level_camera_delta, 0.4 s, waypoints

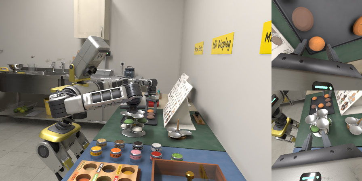R -6 265 973, -2 56 83, 100 -2 4, 32. L 131 414 1517, 0 100 0, -74 0 67, 66. Base. Camera 441, 1 17 98, 100 -4 0

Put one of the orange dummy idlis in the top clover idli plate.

R500500500500500500500 L500500500500500500488 B500500500
